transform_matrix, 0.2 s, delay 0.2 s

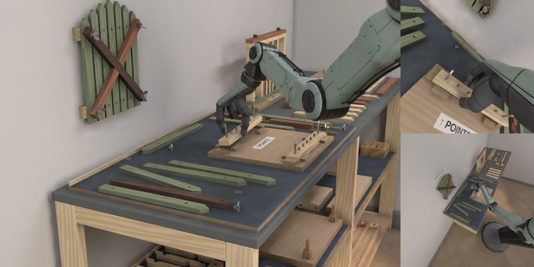R 374 -647 67, -15 2 -99, 86 -50 -14, 30, tips 19 30 149, 31 79 150, 8 80 149, -14 51 67. Base. Camera 519 1037 580, -2 -96 -29, -100 3 -2
matrix: 0.496 0.855 -0.150 0.374 0.867 -0.499 0.020 -0.647 -0.058 -0.140 -0.988 0.067; gripper: 0.030; thumb: 0.019 0.030 0.149; index: 0.031 0.079 0.150; middle: 0.008 0.080 0.149; ring: -0.014 0.051 0.067
base: 0.000 0.000 0.000

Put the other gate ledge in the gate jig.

matrix: 0.510 0.849 -0.139 0.373 0.859 -0.511 0.028 -0.648 -0.047 -0.134 -0.990 0.059; gripper: 0.015; thumb: 0.022 0.055 0.141; index: 0.029 0.067 0.146; middle: 0.007 0.068 0.145
